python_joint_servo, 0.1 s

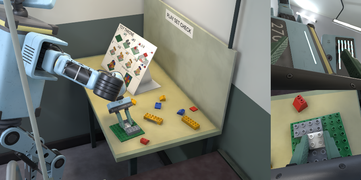R joints 85 85 -99 129 -133 105 159, 251 -532 38, -21 -67 -71, -95 30 0, 30. L joints -2 15 -2 133 135 -73 -134, 233 109 240, -4 -82 57, 63 42 65, 110. Torso joints 434. Base. Camera -590 -1353 987, 62 57 -54, 67 -74 0
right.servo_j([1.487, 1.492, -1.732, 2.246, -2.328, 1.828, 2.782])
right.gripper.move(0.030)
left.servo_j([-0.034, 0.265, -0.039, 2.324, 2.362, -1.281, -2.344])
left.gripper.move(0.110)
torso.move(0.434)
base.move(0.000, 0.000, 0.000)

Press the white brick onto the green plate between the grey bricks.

right.servo_j([1.479, 1.485, -1.737, 2.240, -2.333, 1.821, 2.791])
right.gripper.move(0.000)
